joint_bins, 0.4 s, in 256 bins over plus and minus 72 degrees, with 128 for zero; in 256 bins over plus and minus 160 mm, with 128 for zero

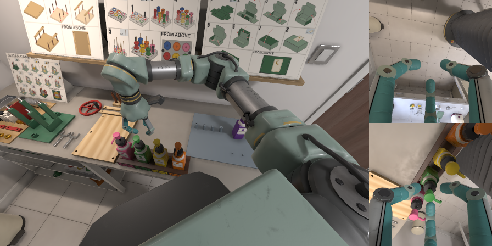R joints 87 18 -82 102 -133 121 76, 457 -26 266, 0 0 -100, -84 55 0, 38, tips 0 -27 145, 24 14 144, -23 13 145. L joints 14 130 14 103 -93 134 -117, 269 426 583, 0 0 -100, 5 -100 0, 40, tips 0 28 146, 24 -14 146, -24 -14 146. Torso joints 459. Head -25 50. Camera 95 -31 690, 58 -28 -77, -43 -90 0

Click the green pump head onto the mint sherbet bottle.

125 121 127 121 124 127 134 38 128 128 128 126 127 128 129 127 128 128 128 128 129 128 128 129 72 128 128 128 128 128 128 128 128 128 129 128 128
